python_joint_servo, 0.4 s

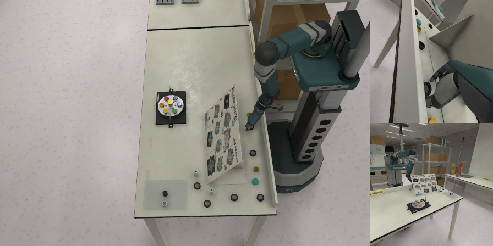R joints -33 69 133 -60 -15, 346 194 919, 11 -11 -99, 71 71 0, 28, tips 14 17 124, 15 77 125, 7 43 74. Torso joints 899. Base. Camera 649 1154 2565, 3 -52 -85, -100 4 -6
arm.servo_j([-0.580, 1.204, 2.327, -1.054, -0.261])
arm.gripper.move(0.028)
arm.move_thumb(0.014, 0.017, 0.124)
arm.move_index(0.015, 0.077, 0.125)
arm.move_middle(0.007, 0.043, 0.074)
torso.move(0.899)
base.move(0.000, 0.000, 0.000)

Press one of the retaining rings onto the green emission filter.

arm.servo_j([-0.581, 1.225, 2.308, -1.056, -0.260])
arm.gripper.move(0.008)
arm.move_thumb(0.015, 0.023, 0.124)
arm.move_index(0.015, 0.070, 0.125)
arm.move_middle(0.007, 0.044, 0.073)
